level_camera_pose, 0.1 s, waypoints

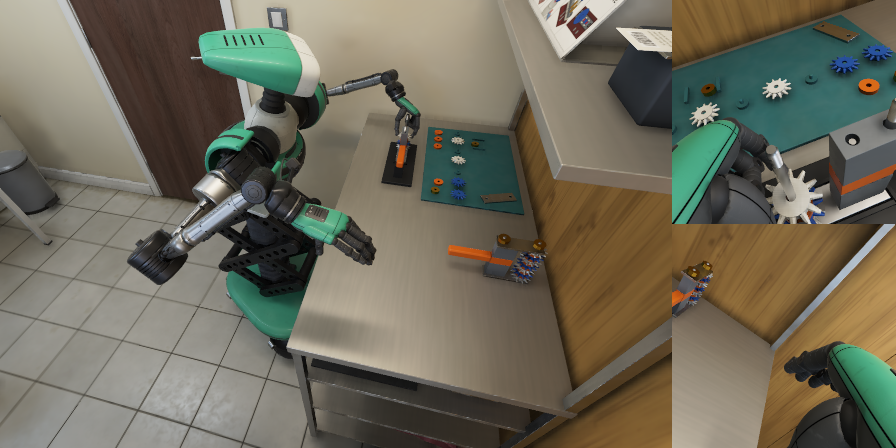R 12 558 470, 30 95 -9, 91 -31 -27, 96, tips 15 -12 123, 21 106 124, 4 106 125, -13 107 122, -28 104 102. L 269 733 1215, -14 91 -38, -97 -5 23, 28, tips 15 -15 124, 15 -71 125, 6 -45 63, -10 -42 57, -22 -42 51. Base. Camera 815, -1 71 70, 100 1 0
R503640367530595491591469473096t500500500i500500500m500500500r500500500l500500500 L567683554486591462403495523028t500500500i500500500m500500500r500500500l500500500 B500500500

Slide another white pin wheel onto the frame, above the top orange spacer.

R503639367530595492591469473096 L567687554487591462403495523014t500492499i501508499r501501500l501501501
